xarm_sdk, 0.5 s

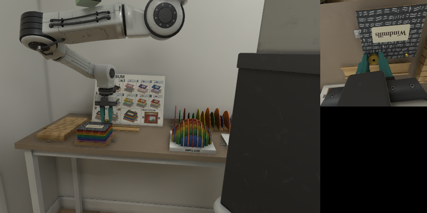R 694 76 64, 0 0 -100, 48 87 0, 25. Base. Camera -209 325 372, 83 -50 -25, -51 -86 4
arm.set_servo_cartesian([693.9, 76.3, 63.7, 179.9, 0.0, 151.0])
arm.set_gripper_position(225)
base.move(0.0, 0.0, 0.0)

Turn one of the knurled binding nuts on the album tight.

arm.set_servo_cartesian([694.0, 76.4, 63.3, 179.9, 0.0, 151.1])
arm.set_gripper_position(361)
base.move(-0.1, -0.1, 0.0)
